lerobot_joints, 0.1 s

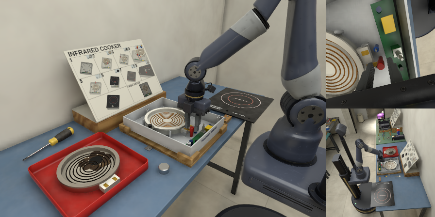R joints -24 23 110 0 47 -67, 373 140 56, 0 0 -100, -100 -1 0, 30. Torso joints 461. Base. Camera 41 719 466, 57 -69 -45, -77 -63 0
{"j1.pos": -23.8, "j2.pos": 23.3, "j3.pos": 109.6, "j4.pos": 0.4, "j5.pos": 47.1, "j6.pos": -66.9, "grip.pos": 27, "t1.pos": 460.9, "forward.pos": 0.0, "left.pos": 0.0, "turn_left.pos": 0.0}

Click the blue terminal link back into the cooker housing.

{"j1.pos": -22.7, "j2.pos": 18.4, "j3.pos": 107.8, "j4.pos": 0.4, "j5.pos": 53.7, "j6.pos": -67.9, "grip.pos": 27, "t1.pos": 460.9, "forward.pos": 0.0, "left.pos": 0.0, "turn_left.pos": 0.0}
